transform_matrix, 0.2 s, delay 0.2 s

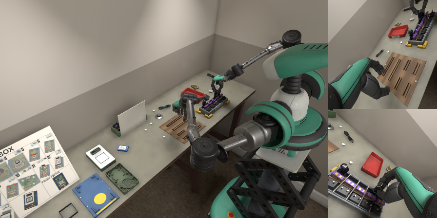R 519 -181 109, 4 -3 -100, 100 2 4, 9, tips 15 34 124, 24 58 125, 6 58 126, -10 42 56, -22 42 51. L 480 218 144, 0 0 -100, -87 50 0, 43, tips 15 -18 124, 24 -75 125, 7 -76 125, -10 -40 66, -21 -40 59. Base. Camera -127 985 964, 55 -56 -62, -72 -70 0
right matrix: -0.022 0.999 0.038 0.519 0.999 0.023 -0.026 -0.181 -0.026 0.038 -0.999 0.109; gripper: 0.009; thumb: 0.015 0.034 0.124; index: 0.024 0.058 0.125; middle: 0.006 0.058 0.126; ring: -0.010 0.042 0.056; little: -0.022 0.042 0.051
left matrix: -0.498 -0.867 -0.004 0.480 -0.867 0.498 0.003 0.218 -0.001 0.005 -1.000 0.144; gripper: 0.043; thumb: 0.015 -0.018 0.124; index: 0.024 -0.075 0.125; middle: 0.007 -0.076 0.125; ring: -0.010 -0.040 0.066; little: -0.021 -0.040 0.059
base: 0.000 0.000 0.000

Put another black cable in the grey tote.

right matrix: -0.021 0.999 0.038 0.520 0.999 0.022 -0.026 -0.181 -0.027 0.037 -0.999 0.099; gripper: 0.000; thumb: 0.016 0.046 0.121; index: 0.023 0.054 0.124; middle: 0.006 0.052 0.123; ring: -0.011 0.042 0.056; little: -0.022 0.042 0.050
left matrix: -0.498 -0.867 -0.004 0.479 -0.867 0.498 0.003 0.218 -0.001 0.005 -1.000 0.144
